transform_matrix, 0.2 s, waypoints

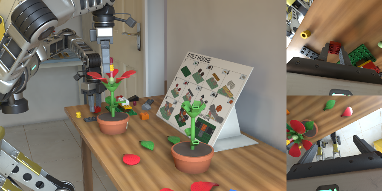R 363 -177 280, 0 0 -100, 0 -100 0, 110. L 318 223 25, 0 0 -100, 70 71 0, 30. Base. Camera 338 -1297 475, 12 96 -26, 99 -13 -2
right matrix: 1.000 0.000 -0.001 0.363 0.000 -1.000 0.000 -0.177 -0.001 0.000 -1.000 0.280; gripper: 0.110
left matrix: -0.713 0.701 0.002 0.318 0.701 0.713 0.000 0.223 -0.002 0.001 -1.000 0.025; gripper: 0.030
base: 0.000 0.000 0.000

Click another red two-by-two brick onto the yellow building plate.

right matrix: 1.000 0.000 -0.001 0.363 0.000 -1.000 0.001 -0.177 -0.001 -0.001 -1.000 0.280
left matrix: -0.510 0.860 0.002 0.386 0.860 0.510 -0.001 0.204 -0.002 0.001 -1.000 0.075; gripper: 0.000
